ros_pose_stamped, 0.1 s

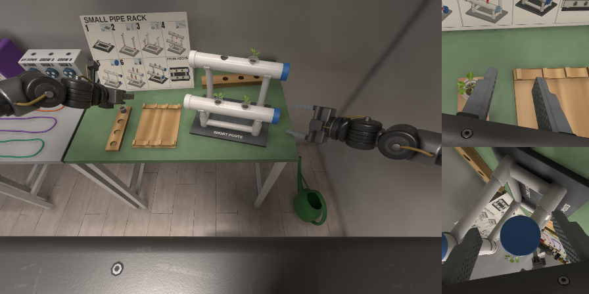R 558 -248 127, 60 68 -42, -68 14 -72, 80. L 677 364 124, 69 -18 -70, -25 -97 0, 41. Base. Head 0 59. Camera 118 0 664, 52 0 -85, 0 -100 0
right_pose: {position: {x: 0.5583, y: -0.2481, z: 0.1275}, orientation: {x: -0.655, y: 0.531, z: -0.019, w: 0.537}}
right_gripper: {position: 0.0795}
left_pose: {position: {x: 0.6767, y: 0.3638, z: 0.1237}, orientation: {x: 0.915, y: -0.116, z: 0.384, w: 0.051}}
left_gripper: {position: 0.0405}
base: {forward: 0.0000, left: 0.0000, turn_left: 0.000}
head: {pan: 0.001, tilt: 1.023}

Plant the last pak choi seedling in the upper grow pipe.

right_pose: {position: {x: 0.5585, y: -0.2485, z: 0.1274}, orientation: {x: -0.655, y: 0.531, z: -0.019, w: 0.537}}
left_pose: {position: {x: 0.6835, y: 0.4066, z: 0.1104}, orientation: {x: 0.919, y: -0.052, z: 0.390, w: 0.023}}
